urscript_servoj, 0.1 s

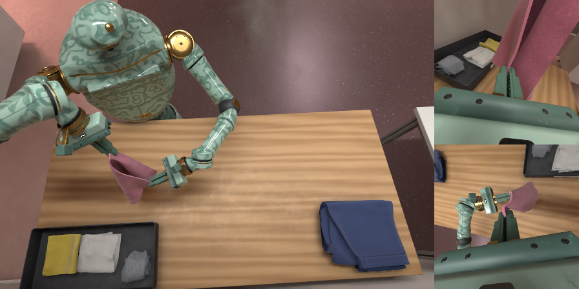R joints 131 28 -75 95 -115 119 35, 476 -71 457, 35 22 -91, 0 -97 -23, 3. L joints 63 26 -49 93 124 -63 -31, 533 -28 233, 2 -96 -26, -100 -3 1, 3. Torso joints 278. Base. Camera 798 130 1108, -34 13 -93, 35 94 0
servoj([2.2909, 0.4831, -1.3105, 1.6528, -2.0095, 2.0823, 0.6185]) # right
rq_move(248) # right
servoj([1.1052, 0.4600, -0.8473, 1.6206, 2.1721, -1.1000, -0.5475]) # left
rq_move(248) # left
set_torso([0.278])
set_base([0.000, 0.000, 0.0000])

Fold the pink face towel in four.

servoj([2.2883, 0.4711, -1.3175, 1.6182, -1.9949, 2.0731, 0.5510]) # right
rq_move(255) # right
servoj([1.1339, 0.4937, -0.8538, 1.6246, 2.1872, -1.1399, -0.5221]) # left
rq_move(242) # left
